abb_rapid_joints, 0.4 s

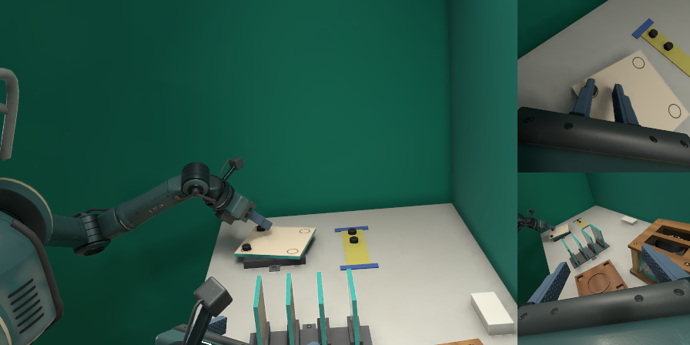R joints 23 45 31 114 -81 89 -20, 435 -337 232, 63 72 -29, 74 -67 -5, 110. L joints 32 54 -17 104 -145 79 38, 566 430 53, 68 22 -70, 32 -95 0, 28. Torso joints 249. Base. Camera 358 -950 625, 15 94 -31, 98 -19 -11
T_ROB_R: MoveAbsJ [22.7,45.3,30.9,113.6,-81.0,88.6,-20.4], vmax, fine, tool0;
T_ROB_R: g_MoveTo 110.0;
T_ROB_L: MoveAbsJ [32.3,54.4,-16.7,104.5,-145.5,79.2,38.3], vmax, fine, tool0;
T_ROB_L: g_MoveTo 28.1;
Set_torso [249.1];
Set_base [0.0,0.0,0.0];

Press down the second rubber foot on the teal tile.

T_ROB_R: MoveAbsJ [22.8,45.3,30.8,113.5,-81.0,88.5,-20.4], vmax, fine, tool0;
T_ROB_L: MoveAbsJ [31.4,54.3,-16.8,104.2,-145.8,78.3,38.5], vmax, fine, tool0;
Set_base [-0.1,0.1,0.0];
